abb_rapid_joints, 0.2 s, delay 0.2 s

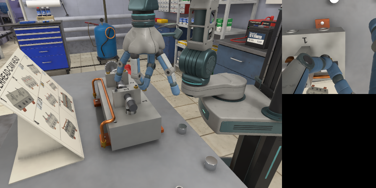R joints -17 -31 -6 103 0 83 -16, 417 269 200, 0 0 -100, 44 90 0, 0, tips 0 -6 156, 97 0 156, 0 7 157, -97 0 156. Torso joints 544. Base. Camera 386 738 413, 8 -88 -47, -100 -8 -3
MoveAbsJ [-16.7,-31.3,-6.3,103.3,-0.2,82.8,-15.6], vmax, fine, tool0;
g_MoveTo 0.0;
Set_thumb [0.0,-5.9,156.5];
Set_index [97.2,0.0,156.1];
Set_middle [0.0,6.7,157.4];
Set_ring [-97.3,0.0,155.9];
Set_torso [544.0];
Set_base [0.0,0.0,0.0];

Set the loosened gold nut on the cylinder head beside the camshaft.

MoveAbsJ [-23.0,-28.0,-10.6,112.8,0.5,77.7,26.4], vmax, fine, tool0;
Set_thumb [0.0,25.1,131.3];
Set_index [97.1,0.0,156.2];
Set_middle [0.0,-38.7,112.6];
Set_ring [-97.2,0.0,156.0];
Set_base [0.1,0.0,0.0];
